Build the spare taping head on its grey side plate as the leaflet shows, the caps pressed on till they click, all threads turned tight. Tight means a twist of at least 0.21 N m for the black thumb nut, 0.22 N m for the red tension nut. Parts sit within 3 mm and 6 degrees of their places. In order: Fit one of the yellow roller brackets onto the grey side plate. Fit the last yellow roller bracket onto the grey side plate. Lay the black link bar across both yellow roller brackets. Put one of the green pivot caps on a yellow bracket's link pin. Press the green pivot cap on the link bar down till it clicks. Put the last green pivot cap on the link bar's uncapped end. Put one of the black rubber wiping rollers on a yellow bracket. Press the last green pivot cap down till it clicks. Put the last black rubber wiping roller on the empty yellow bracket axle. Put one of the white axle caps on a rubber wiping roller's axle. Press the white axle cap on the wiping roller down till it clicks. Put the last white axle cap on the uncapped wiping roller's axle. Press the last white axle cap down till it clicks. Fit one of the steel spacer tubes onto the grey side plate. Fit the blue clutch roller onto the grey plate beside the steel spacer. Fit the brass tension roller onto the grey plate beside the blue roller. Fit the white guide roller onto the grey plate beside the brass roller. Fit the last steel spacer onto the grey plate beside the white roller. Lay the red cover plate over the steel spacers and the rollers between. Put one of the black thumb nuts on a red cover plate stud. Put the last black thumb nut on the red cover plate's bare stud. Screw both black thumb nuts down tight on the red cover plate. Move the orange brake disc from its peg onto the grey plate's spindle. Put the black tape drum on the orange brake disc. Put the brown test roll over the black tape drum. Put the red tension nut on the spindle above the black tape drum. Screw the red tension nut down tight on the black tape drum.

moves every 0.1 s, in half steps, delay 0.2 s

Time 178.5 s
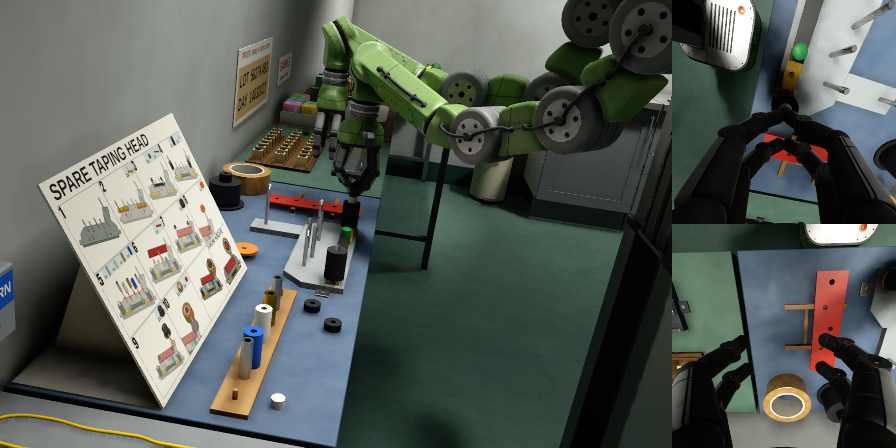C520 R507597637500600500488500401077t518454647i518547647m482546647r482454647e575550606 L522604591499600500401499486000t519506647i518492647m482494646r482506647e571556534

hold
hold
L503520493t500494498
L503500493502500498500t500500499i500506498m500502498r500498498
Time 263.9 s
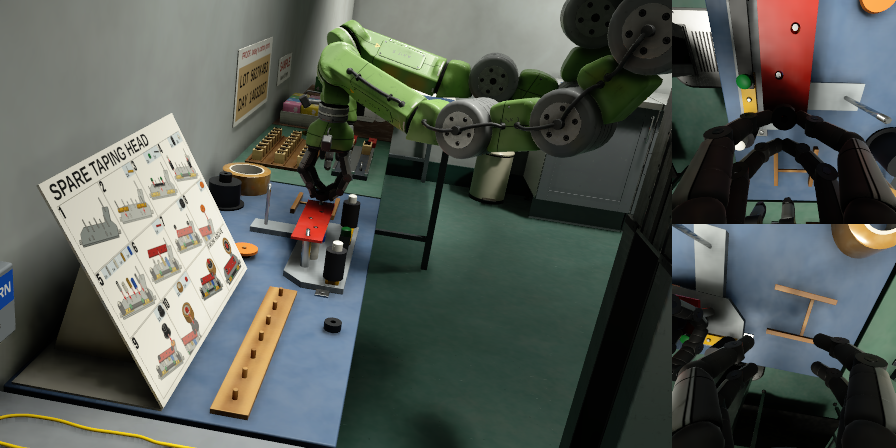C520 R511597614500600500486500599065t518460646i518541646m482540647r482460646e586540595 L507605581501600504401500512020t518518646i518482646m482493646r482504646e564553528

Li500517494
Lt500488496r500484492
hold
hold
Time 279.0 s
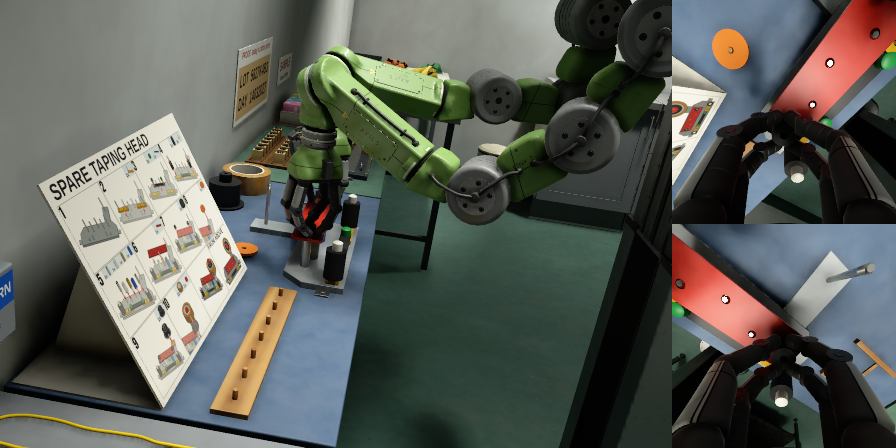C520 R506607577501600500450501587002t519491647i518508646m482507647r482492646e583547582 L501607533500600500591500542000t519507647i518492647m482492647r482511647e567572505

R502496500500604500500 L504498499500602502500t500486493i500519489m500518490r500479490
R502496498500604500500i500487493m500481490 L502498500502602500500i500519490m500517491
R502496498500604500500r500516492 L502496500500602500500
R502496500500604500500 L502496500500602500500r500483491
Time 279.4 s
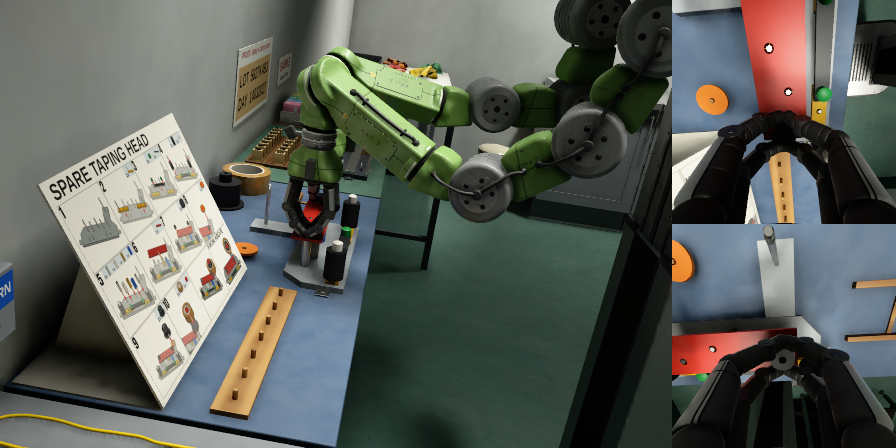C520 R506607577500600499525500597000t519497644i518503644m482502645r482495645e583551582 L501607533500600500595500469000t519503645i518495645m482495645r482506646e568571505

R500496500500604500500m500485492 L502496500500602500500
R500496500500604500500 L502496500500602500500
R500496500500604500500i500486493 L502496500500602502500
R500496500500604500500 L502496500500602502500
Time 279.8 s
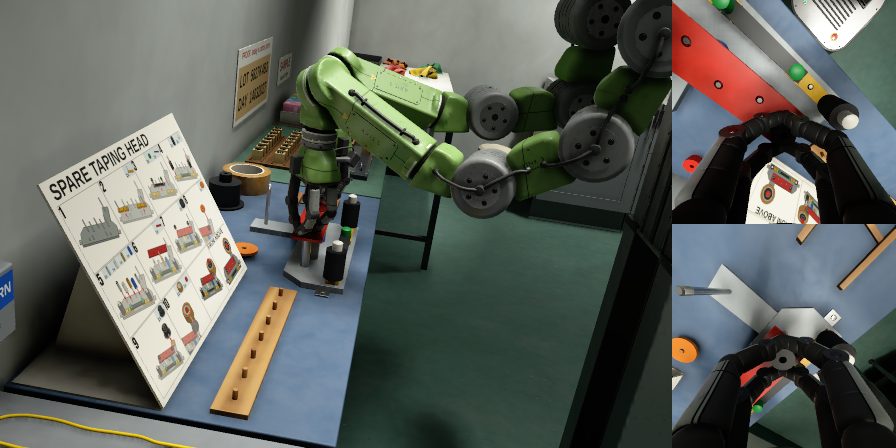C520 R506607577500600499586500551000t519497644i518503644m482501644r482495645e583555582 L501607533500600500547500412000t519502644i518495645m482498644r482504645e569568505

R500496500502604500500m500484491 L502496500500602500500
R500496502502604500500t499509496 L502496500500602500500
R500496502500604500500 L502496500500602500500
R500496502500604500500 L502496500500602500500
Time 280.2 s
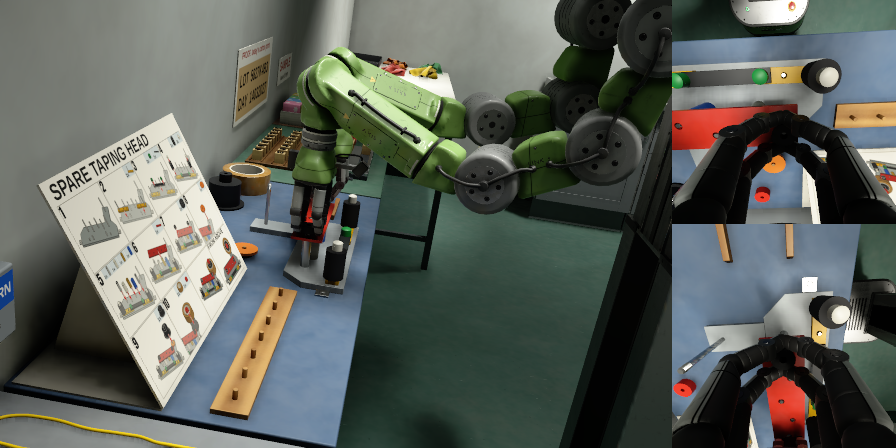C520 R506607577500600500597500475000t519498644i518503644m482501645r482496645e582559582 L501607533500600500472500404000t519502644i518495645m482498644r482504645e569566504

R502496502500604500500m500483491r500516492 L502496500500602502500
R502496502500604500500t499509495i500485492 L502496500500602502500
R502496502500602500500 L502496500500602500500
R502496502500604500500 L504496499500602500500
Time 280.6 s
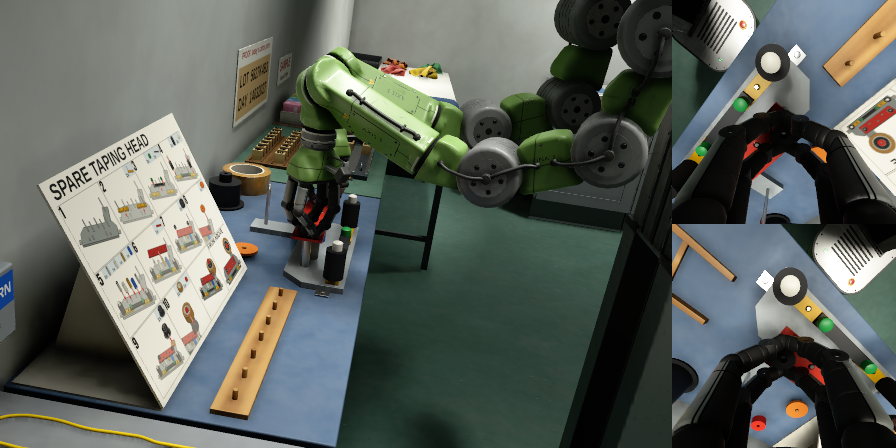C520 R506607577500600500551500414000t519498645i518504644m482501645r482496645e581562582 L501607533500600500413500451000t520502644i518495646m482498644r482504645e570564504

R502496502500604500500 L502496500500602502500
R502496502500604500500e494504501 L502496500500602502500
R502496502500604500500 L502496498500602500500
R502496502500604500500 L502496498500602500500
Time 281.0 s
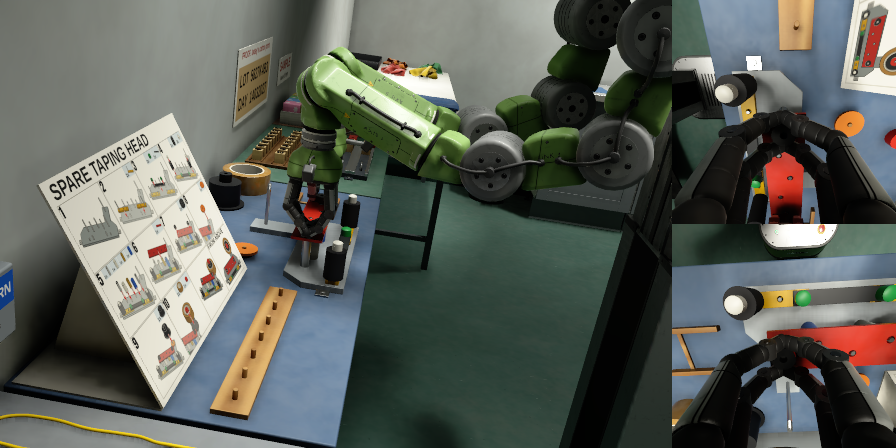C520 R506607577500600500485500401000t519498645i518504644m482501645r482496645e581565582 L501607533500600500401500516000t520502644i518495646m482498644r482504645e571561504

R504496501500604500500 L502496498500602502500
R504496501500604500500 L502496498500602502500
R502496502500604500500 L502496498500602500500
R502496502500604500500 L502496500500602500500
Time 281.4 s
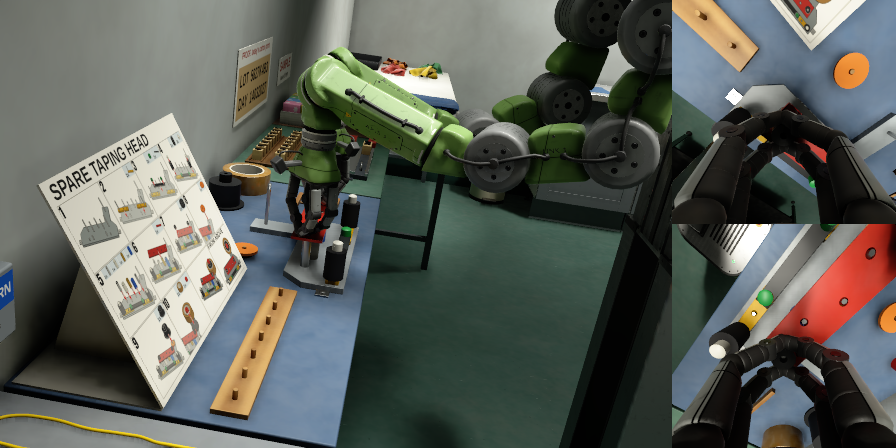C520 R506607577500600500414500449000t520498645i518504645m482502645r482496645e580567582 L501607533500600500449500586000t519501644i518494646m482498644r482504645e572557504

R504496499500604500500 L502496500500602500500
R504496499500604498500 L502496500500602500500
R504496499500604498500 L502496500500602500500
R504496499500596500500 L502496500500594500500
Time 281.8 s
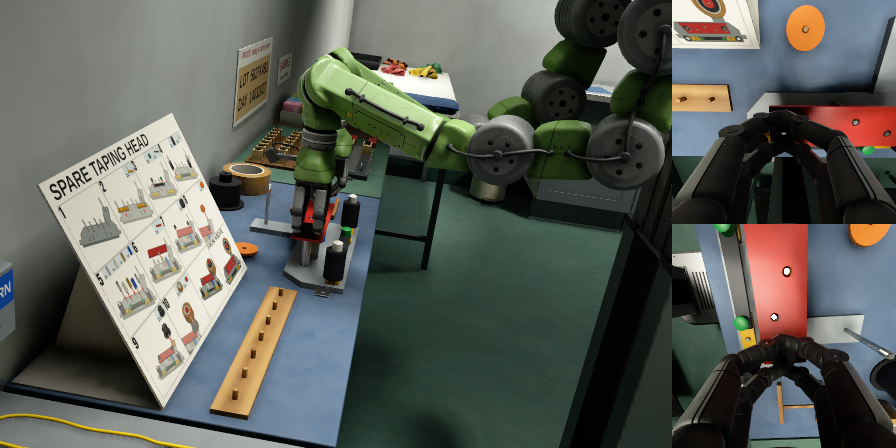C520 R506607577500600500403500524000t520498645i518504645m482502645r482496645e579570582 L501607533500600500523500597000t520501644i518495646m482498644r482504646e572554504

R504496499500560500500 L502494500502560500500
R502496500500520500500
hold
L502496500
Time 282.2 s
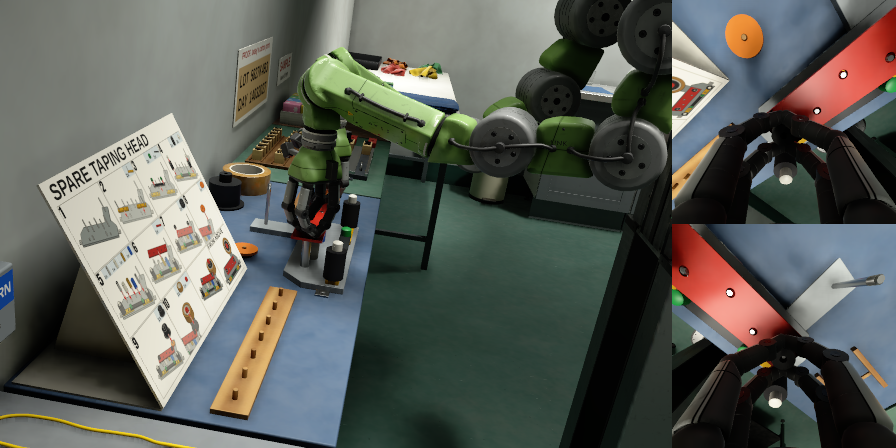C520 R506607577500600500437501578000t520498644i518504645m482501645r482496645e578572582 L501607533500600500576500565000t520501644i518495646m482498644r482504646e572551503

Lt499495498i500512494m500509496r500488494
Lt499494498i500513494r500487494
R504494499t499508496i500488494m500486492r500514493 Lt499493496i500515492m500511494r500485492
Lt499491495i500516491m500513492r500484491
Ri500487493m500485492r500515492 Li500517491m500514492r500483491
Rt499509495i500485492m500484491 Lt499490495r500482490
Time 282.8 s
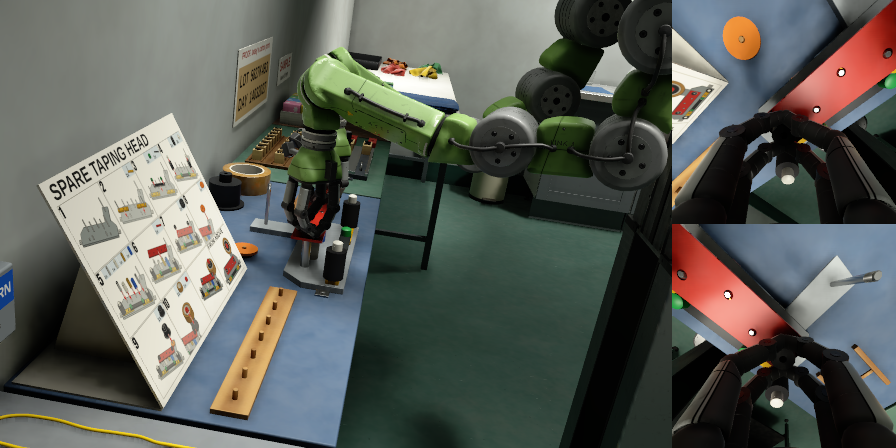C520 R506607577500600500438501578000t520498645i518504645m482501645r482496645e578572582 L501607533500600500577499564000t519502645i518495646m482498645r482504646e572551503

Rm500483490r500517491
hold
R504492497t499507496i500487493m500486492r500514492 L502494500t499493496i500515492m500512494r500485492
Rt499498499i500497497m500498497r500504497 Lt499502499i500504496m500501498r500496496
Rt499488502i500509501m500511501r500491501 L502492500500498502500t499512501i500492500m500489501r500508500
R502490500t499485503i500513502m500516502r500487502 Lt499515502i500487501m500485502r500513501
Rt499484503i500515503m500517502r500486502 Lt499515502i500485502m500484503r500514502
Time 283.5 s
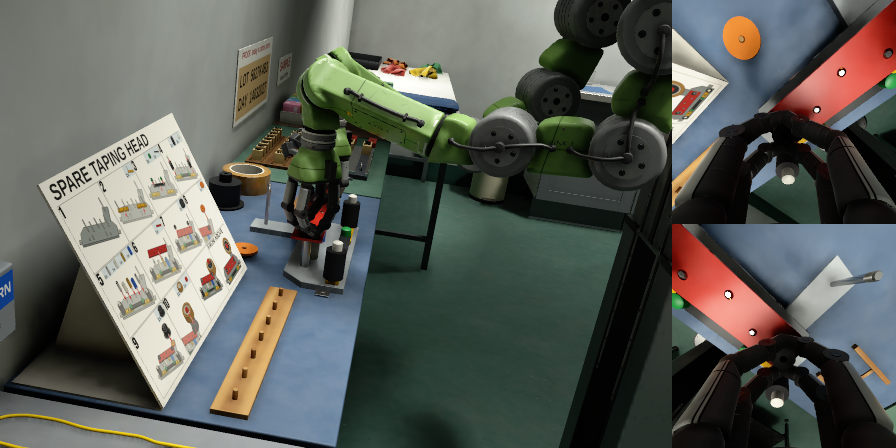C520 R506607577501600500438501578000t520497644i518504645m482502645r482495645e578572582 L501607533501600500577499564000t519503644i518496645m482497644r482505645e572551503

Rt499492501i500510501m500514501r500490501 Li500490501m500488502r500512501
R502502500500474500500t500498500i500504500m500505500r500496500 L502504500500476498500t500502501i500497501m500496501r500504501
R502502500500430500500i500500499m500499500r500500499 L502502500500432498500t500499500r500499500
R502500500500400500500i500499500m500497500r500501500 L502500500500402500500m500502500r500498500
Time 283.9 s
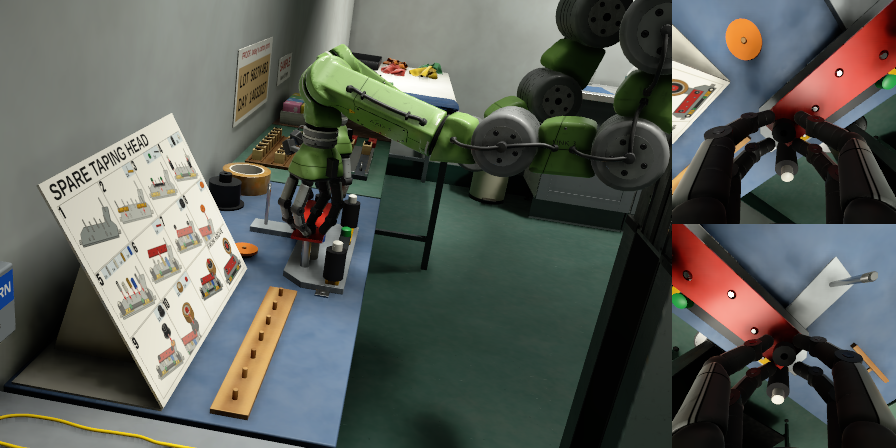C520 R506606577500600500436500577022t518481647i518519647m482520647r482482647e578571582 L501606533500600501575500566021t518519646i518481646m482481647r482519647e572551503

R504498499500392500500r500501500 L502498500500392500500
R504496499500392502500 L504496499500392500500
R504498499500390502500 L504498499498392500500
R502498500500390500500 L502500500500390500500
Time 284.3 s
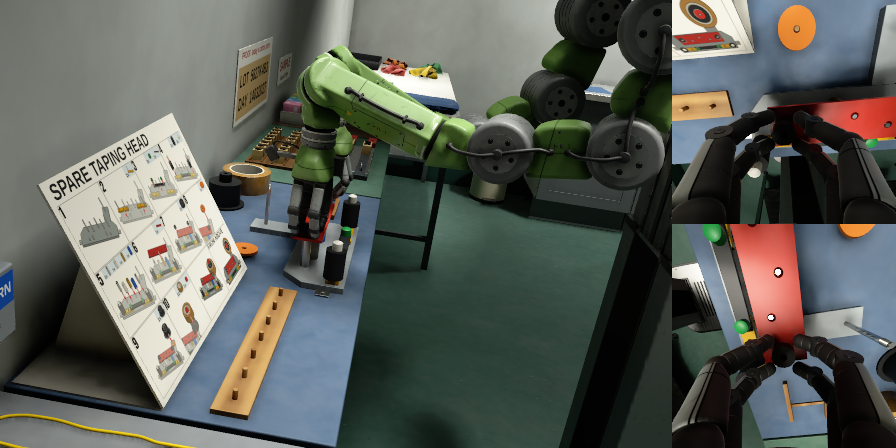C520 R506606577500600500401500515020t519482647i518518646m482518647r482482647e579569582 L501606533500600501512499599019t518517646i518482647m482482647r482518647e572554503

R502498500500390500500 L502498500500390500500
R502498500500390500500 L502498500500392500500
R502498500500390500500 L502498500500392500500
R502498500500390500500 L502498500500392500500
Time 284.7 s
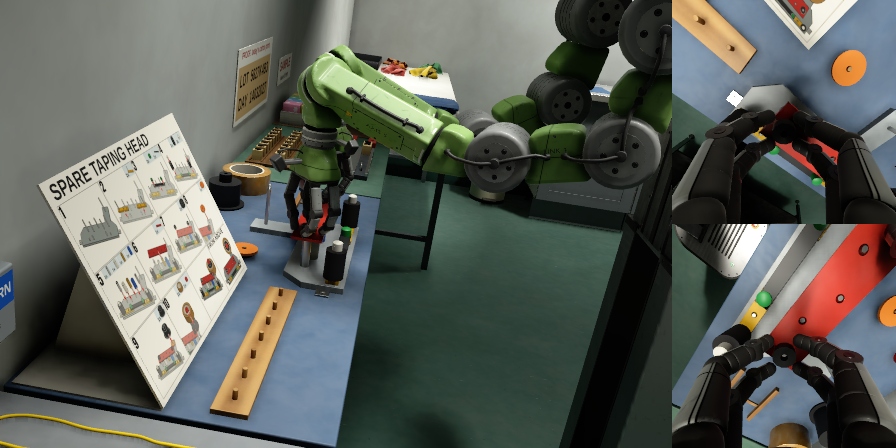C520 R506606577500600500423500437020t519482647i518518647m482517647r482482647e580567582 L501606533500600500436500576019t518517646i518482647m482482647r482518647e571558504

R502498500500392500500 L502498500500392500500
R502498500500392500500 L502498500500390500500
R502498500500390502500 L502498498500390500500
R502498500500390502500 L502498500500392500500
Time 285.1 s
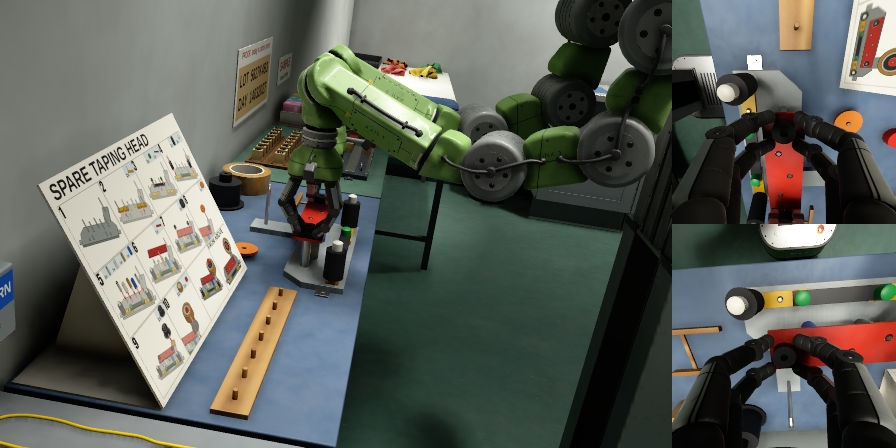C520 R506606577500600500484500401020t519482647i518518647m482517647r482482647e580564582 L501606533500600500401500515019t518517646i518482647m482482647r482518647e571561504

R504500499500390500500 L502500500500392498500
R504498499500390500500 L502498500500392500500
R502498500500390500500 L502498500500392500500
R502498500500390500500 L502498500500390500500
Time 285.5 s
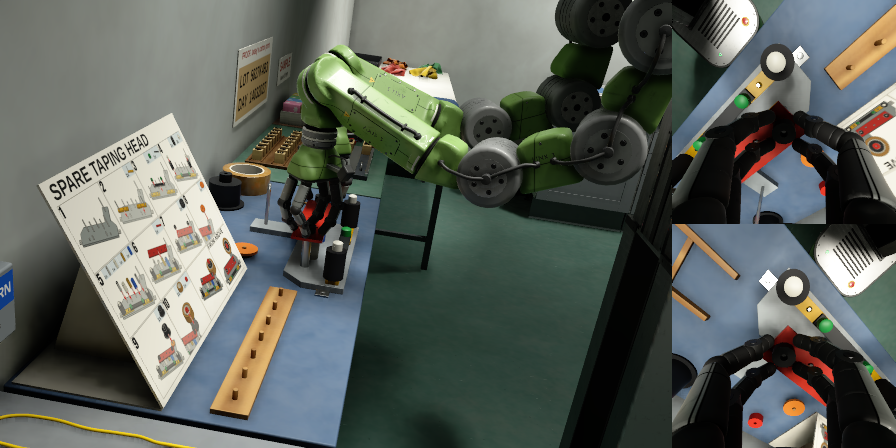C520 R506606577500600500570499429020t519482647i518518647m482517647r482482647e581561582 L501606533500600500428500430019t518517646i518482647m482482647r482518647e570564504

R502498500500390502500 L502500500500390500500
R502498500500392502500 L502498500500392500500
R502498500500390500500 L504498499500392500500
R504500499500390500500e502458502 L502498500500392500500e496508501
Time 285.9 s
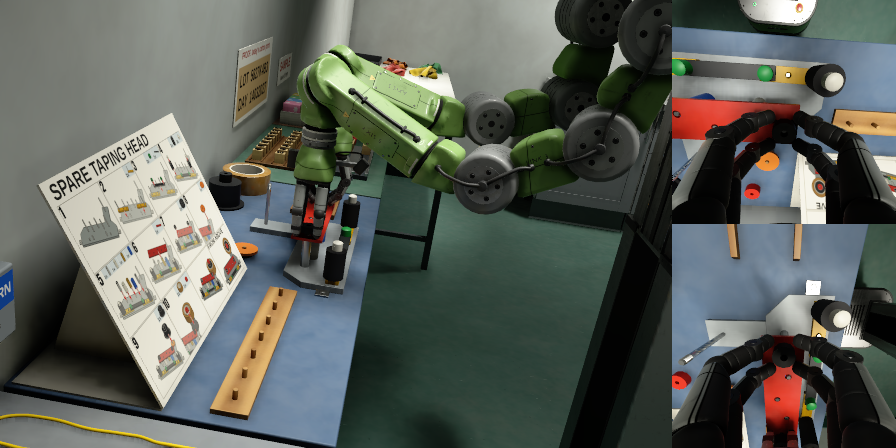C520 R506606577500600500600500503020t519482647i518518647m482517647r482482647e582558582 L501607533500600500503500400019t518517646i518482647m482482647r482518647e569567505

R502498500500392500500 L502500498500392500500
R502498500500390502500 L502498498500390500500
R502498500498390502500 L504498499500390500500
R502498500500392500500 L502498500500392500500
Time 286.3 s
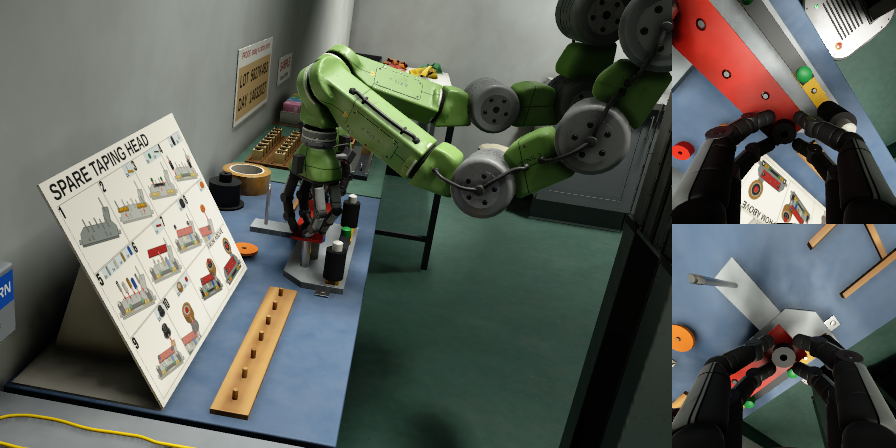C520 R506606577501600500565500576020t519482647i518518647m482517647r482482647e583551582 L501607533500600500575500434019t518517646i518482647m482482647r482518647e568569505

R502498500500390500500 L502498500500392500500
R502498500500390500500 L502498500500392502500
R502498500500390500500 L502498500500392502500
R504498499500416500500 L504498499500416500500
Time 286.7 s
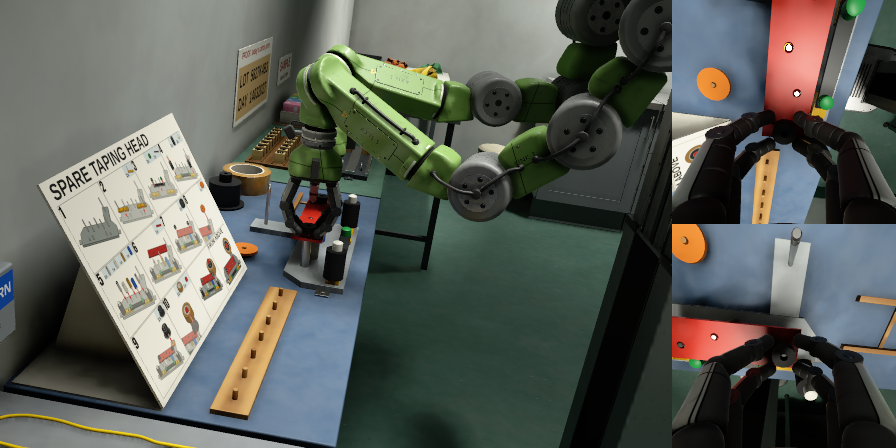C520 R506606577500600500488500599020t519482647i518518647m482517647r482482647e583548582 L501607533500600500599500510019t518517646i518482647m482482647r482518647e568570505

R502498500500460500500 L504496497500460500500
R502500500500490500500 L504498499500490500500
R502498500 L502498500
hold
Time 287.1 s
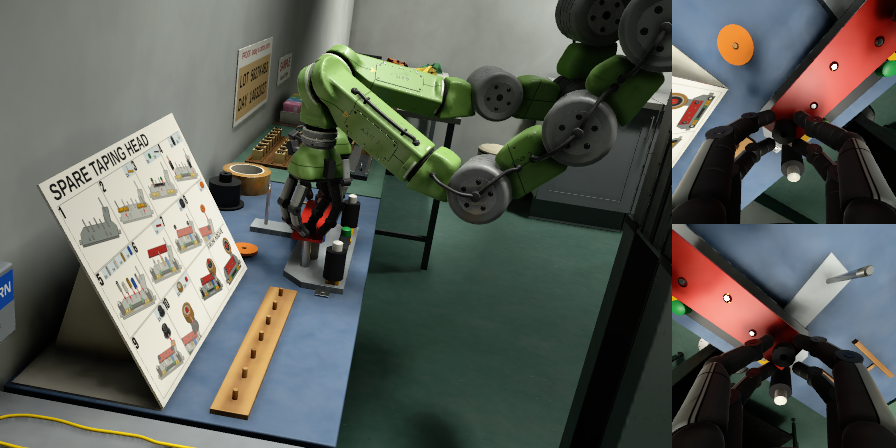C520 R506606577500600500442500582020t519482647i518518647m482517647r482482647e583545582 L501606533500600500583500556019t518517646i518482647m482482647r482518647e568571505

R504500499t500506500i500495500m500495500r500505500 L502500498t500496500i500506500m500505500r500495500
R504504499 L502502498500502500500
R502504500500502500500t500506500i500495500m500495500r500505500 L502502500t500496500i500506500m500505500r500495500
Rt500506500i500495500m500495500r500505500 Lt500496500i500506500m500505500r500494500
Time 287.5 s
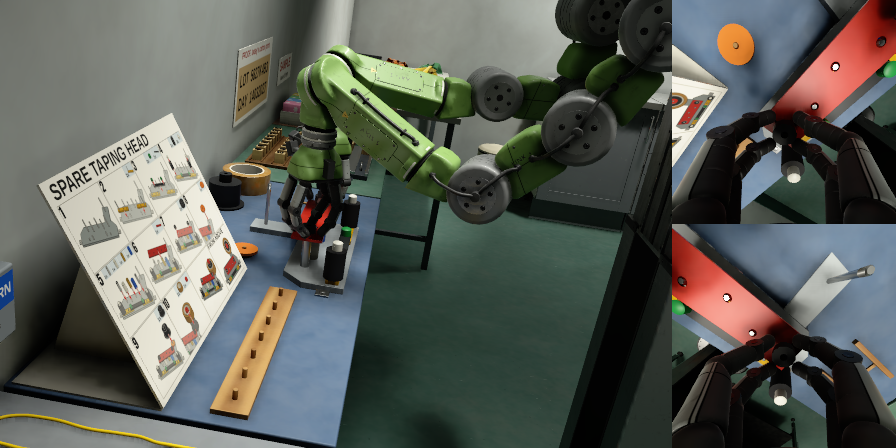C520 R506606577500600500442500582015t519485647i518516647m482516647r482484647e583545582 L501607533500600500583500555015t518516646i518484647m482484647r482516647e568571505

Rt500506500i500495500m500495500r500505500 Lt500496500i500506500m500505500r500494500
Rt500506500i500495500m500495500r500505500 Lt500496500i500506500m500505500r500494500
Rt500505500i500495500m500494500r500505500 Lt500496501i500505500m500503500r500499500
Ri500495500m500495500r500505500 Lt500495500m500500499
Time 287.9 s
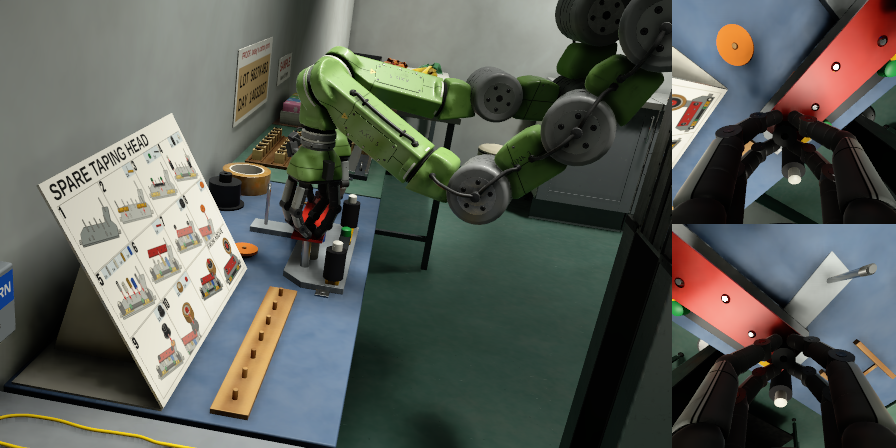C520 R506607577501600500443500582003t519492647i518510647m482510647r482490647e583546582 L501607533500600500584500555003t518511646i518491647m482489647r482510647e568572505

R502498500500524500500t500505498i500494498m500495498r500505498 L504498499500524500500t500495500i500501499r500500499
R502500500500568500500t500510495i500487494m500488494r500512494 L504498499500568500500t500496497i500508496m500509496r500490496
R502500500500598502500m500487494r500512494 L502498500500600500500t500492495i500516492m500516494r500483493
R504498499500608502500t499512494i500484492m500483492r500516492 L502498500500608500500t500491495i500518491m500517493r500482492
